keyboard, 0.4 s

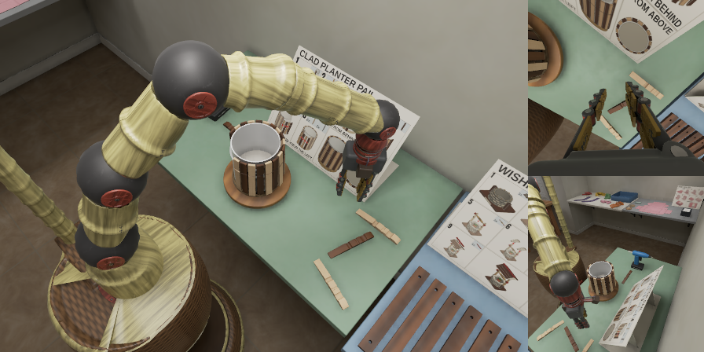R 232 861 527, -2 100 0, 100 2 -10, 40. Base. Camera 1001, 0 83 55, 100 0 0

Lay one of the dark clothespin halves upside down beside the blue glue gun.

> d55 f45 s47 e41
